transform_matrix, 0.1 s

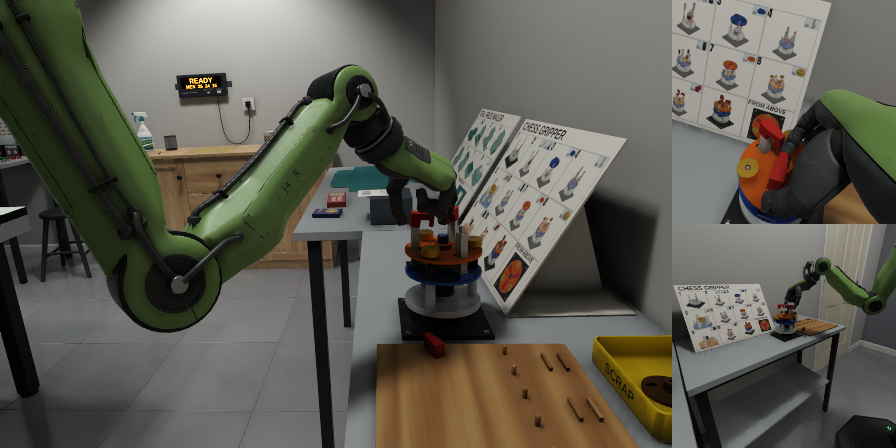R 541 -210 166, 25 31 -92, 75 -66 -1, 27, tips 16 18 124, 15 76 126, 7 43 70, -10 42 62. Base. Camera 52 -676 352, 56 78 -27, 80 -59 -5
matrix: 0.608 0.752 0.254 0.541 0.687 -0.659 0.306 -0.210 0.397 -0.012 -0.918 0.166; gripper: 0.027; thumb: 0.016 0.018 0.124; index: 0.015 0.076 0.126; middle: 0.007 0.043 0.070; ring: -0.010 0.042 0.062
base: 0.000 0.000 0.000

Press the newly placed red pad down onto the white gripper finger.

matrix: 0.607 0.753 0.253 0.541 0.688 -0.658 0.308 -0.210 0.398 -0.013 -0.917 0.170; thumb: 0.015 0.018 0.124; middle: 0.007 0.043 0.073; ring: -0.010 0.040 0.066
